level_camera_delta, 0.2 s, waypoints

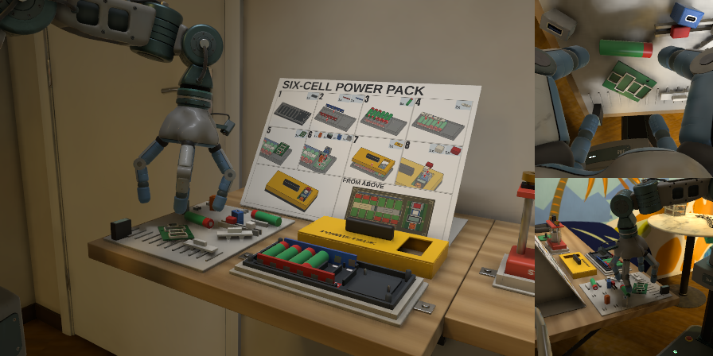R -145 231 780, -11 98 -16, 14 -15 -98, 107, tips 0 -64 157, 63 0 157, 0 63 157, -63 0 157. Base. Camera 1095, 0 24 97, 100 -2 0

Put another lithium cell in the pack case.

R503495504503475499476t500513500i488500500m500488500r512500500 B500500500
